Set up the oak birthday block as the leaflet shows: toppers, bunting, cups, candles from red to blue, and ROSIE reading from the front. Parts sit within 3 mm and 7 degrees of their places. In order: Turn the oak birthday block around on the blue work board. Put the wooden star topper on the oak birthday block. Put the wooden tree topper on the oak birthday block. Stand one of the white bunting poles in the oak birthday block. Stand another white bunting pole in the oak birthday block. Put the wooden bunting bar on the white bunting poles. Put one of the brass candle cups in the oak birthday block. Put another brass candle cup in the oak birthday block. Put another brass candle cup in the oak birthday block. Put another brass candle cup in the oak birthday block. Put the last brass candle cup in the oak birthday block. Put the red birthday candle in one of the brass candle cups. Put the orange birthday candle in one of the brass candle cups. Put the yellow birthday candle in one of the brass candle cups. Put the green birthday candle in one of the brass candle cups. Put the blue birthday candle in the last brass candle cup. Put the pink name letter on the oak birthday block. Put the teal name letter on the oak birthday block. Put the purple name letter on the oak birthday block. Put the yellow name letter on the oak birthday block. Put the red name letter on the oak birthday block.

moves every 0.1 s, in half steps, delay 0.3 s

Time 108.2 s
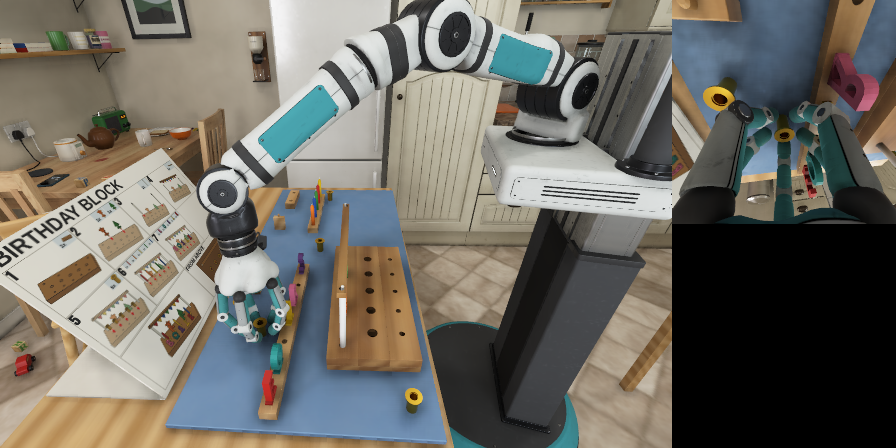C531 R465606348511598483553479418033t500476646i523492647m514520647r486520647l477492647e541496396

Rt500503500i497501500m498497500r502497500l503501500
Rt500505500i495502500m497496500r503496500l505502500
Rm497496500r503496500
Rt500505500i495502500m497495500r503495500l505502500
Rt500505500i495502500m497495500r503495500l505502500
Rt500505500i495502500m497495500r503495500l505502500
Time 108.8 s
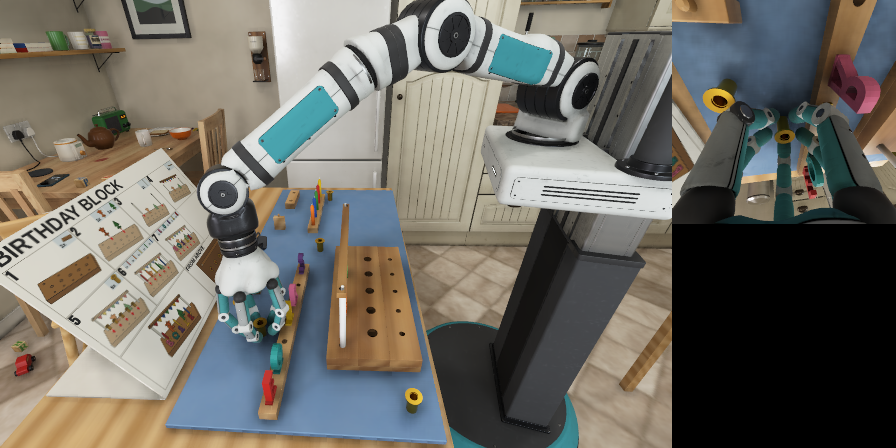C531 R465606349511598483553479418028t500478647i521493647m513518647r487518647l479493647e540496396

Rt500505500i494502500m496495500r504495500l506502500
Rt500505500i494502500m496495500r504495500l506502500
Rt500501500i498500499m498498499r501498499l502500499
Rt500504498i494502496m496495496r504495496l506502496
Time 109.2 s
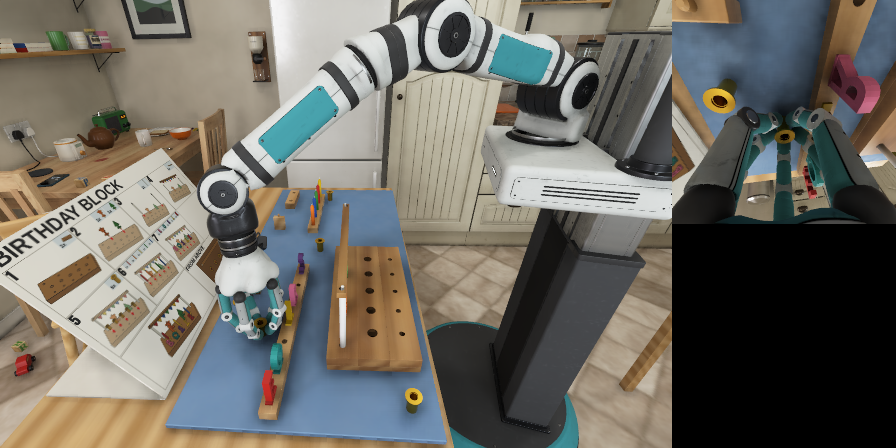C531 R465606349511598483553479418016t500484647i516495647m510513647r490513647l484495647e540496396

R503490500t500504497i493502495m496494495r504494495l507502495
R503476500m496495496r504495496
R504452505500506500500r504496497
R506428511503516500500l506502497
